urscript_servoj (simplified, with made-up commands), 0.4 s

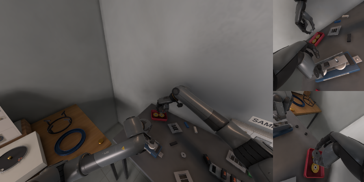R joints 56 38 -42 78 84 -69 -36, 661 -81 125, 1 0 -100, 28 96 1, 11, tips 16 27 123, 25 64 125, 6 45 64, -14 43 56. L joints 21 30 -49 128 10 -85 46, 473 17 98, 3 -2 -100, -94 33 -4, 11, tips 17 -27 107, 25 -64 109, 6 -44 66, -13 -42 58. Torso joints 695. Base. Camera 138 15 620, 83 15 -54, 18 -98 0
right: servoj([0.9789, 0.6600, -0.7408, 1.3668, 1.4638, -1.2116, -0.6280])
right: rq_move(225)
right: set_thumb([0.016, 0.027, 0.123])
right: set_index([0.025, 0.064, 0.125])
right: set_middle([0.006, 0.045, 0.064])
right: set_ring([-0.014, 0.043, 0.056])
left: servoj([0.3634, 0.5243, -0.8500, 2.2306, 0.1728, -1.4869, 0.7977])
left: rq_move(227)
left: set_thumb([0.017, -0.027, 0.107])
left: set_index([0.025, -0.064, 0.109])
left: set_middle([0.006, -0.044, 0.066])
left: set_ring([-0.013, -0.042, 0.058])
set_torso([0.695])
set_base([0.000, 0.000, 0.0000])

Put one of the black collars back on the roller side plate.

right: servoj([0.9782, 0.6613, -0.7403, 1.3688, 1.4640, -1.2118, -0.6275])
right: rq_move(255)
right: set_thumb([0.018, 0.036, 0.121])
right: set_index([0.024, 0.055, 0.122])
right: set_ring([-0.013, 0.043, 0.056])
left: servoj([0.4096, 0.6808, -0.6442, 2.1793, 0.6012, -1.3164, 0.4019])
left: rq_move(224)
left: set_thumb([0.017, -0.026, 0.107])
left: set_index([0.026, -0.066, 0.109])
left: set_middle([0.006, -0.044, 0.074])
left: set_ring([-0.013, -0.041, 0.066])
set_base([0.000, 0.000, 0.0002])
